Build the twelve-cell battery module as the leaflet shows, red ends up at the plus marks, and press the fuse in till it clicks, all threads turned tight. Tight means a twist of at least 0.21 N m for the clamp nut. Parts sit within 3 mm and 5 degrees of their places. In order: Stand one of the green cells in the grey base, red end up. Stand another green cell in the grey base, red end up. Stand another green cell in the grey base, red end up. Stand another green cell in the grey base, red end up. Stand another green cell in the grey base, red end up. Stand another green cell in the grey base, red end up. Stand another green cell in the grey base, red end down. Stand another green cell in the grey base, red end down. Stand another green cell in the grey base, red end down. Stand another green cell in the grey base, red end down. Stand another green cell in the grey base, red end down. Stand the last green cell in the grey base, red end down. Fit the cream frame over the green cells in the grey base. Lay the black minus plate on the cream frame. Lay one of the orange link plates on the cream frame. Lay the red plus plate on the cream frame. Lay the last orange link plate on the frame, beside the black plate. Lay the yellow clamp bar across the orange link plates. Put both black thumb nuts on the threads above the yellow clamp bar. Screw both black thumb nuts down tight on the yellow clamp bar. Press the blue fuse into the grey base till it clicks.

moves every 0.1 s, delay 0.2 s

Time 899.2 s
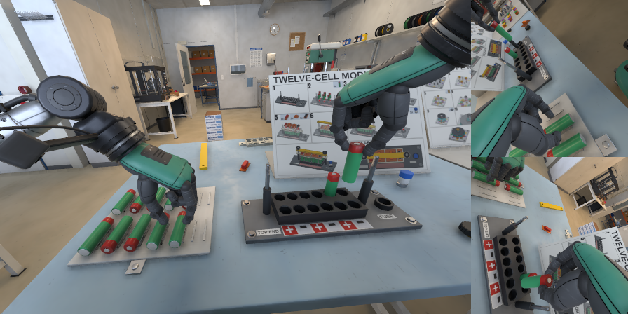C526 R548527310520596518429501571007t517532624i517562625m507545563r490543556l478541551e612529246 L471554301492600501400492494013t515473625i516434626m506457574r490460566l478461560e386531257 E509504

R500519500 L501509499
R501526500500500501500t500515495 L501511499
R500527500 L500510500
R500523500 L500509500
R500516499 L500508499
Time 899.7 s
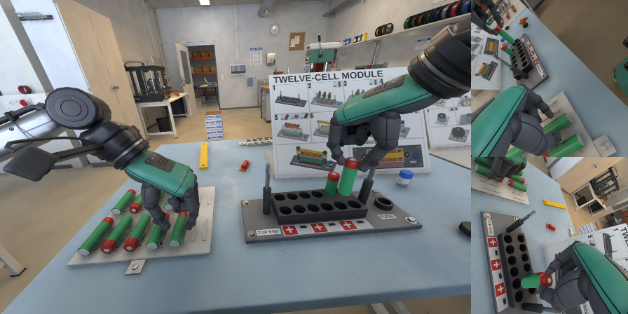C526 R548536310519597518429500571007t517532624i517562625m507545563r490543556l478541551e614533244 L471558301491600501401491494013t515473625i516434626m506457574r490460566l478461560e385532257 E509504

R500513499
R500511499
R500511500 Li499500500
R499510500
R500506500
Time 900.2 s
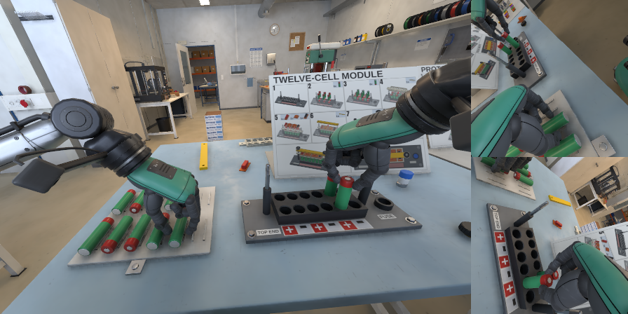C526 R548545310518597518430500571007t516532624i517562625m507545563r490543556l478541551e616538241 L471561301491600501401491494013t515473625i516434626m506457574r490460566l478461560e385533257 E509504

R500502500 Li499499500
hold
Rt501511497i501487496 Lt500497500i500503500
Rt500504499i500496499 Lt500494500i501506500
Rt500499500i500501500
